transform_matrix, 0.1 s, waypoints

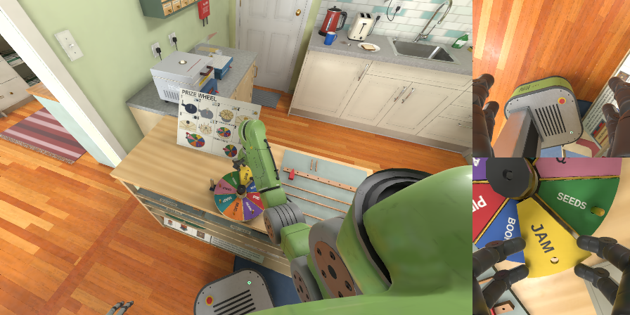R 509 -208 931, -1 -1 -100, 88 48 -1, 54, tips 18 -34 137, 18 35 137, -18 35 137, -18 -35 136. L 163 428 688, 0 0 -100, 95 -30 0, 126, tips 18 74 147, 18 -74 147, -18 -74 147, -18 74 147. Base. Head -20 52. Camera 103 9 1616, 58 -23 -79, -34 -94 2
right matrix: -0.482 0.876 -0.009 0.509 0.876 0.482 -0.007 -0.208 -0.001 -0.011 -1.000 0.931; gripper: 0.054; thumb: 0.018 -0.034 0.137; index: 0.018 0.035 0.137; middle: -0.018 0.035 0.137; ring: -0.018 -0.035 0.136
left matrix: 0.305 0.952 0.004 0.163 0.952 -0.305 0.001 0.428 0.002 0.004 -1.000 0.688; gripper: 0.126; thumb: 0.018 0.074 0.147; index: 0.018 -0.074 0.147; middle: -0.018 -0.074 0.147; ring: -0.018 0.074 0.147
base: 0.000 0.000 0.000
head: -0.348 0.910

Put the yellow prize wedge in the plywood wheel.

right matrix: -0.483 0.875 0.003 0.509 0.875 0.483 -0.009 -0.209 -0.009 -0.002 -1.000 0.920; gripper: 0.038; thumb: 0.018 -0.029 0.135; index: 0.018 0.026 0.135; middle: -0.018 0.025 0.135; ring: -0.018 -0.025 0.134
left matrix: 0.309 0.951 0.001 0.163 0.951 -0.309 -0.001 0.428 -0.001 0.001 -1.000 0.688
base: 0.000 0.000 0.001
head: -0.343 0.910
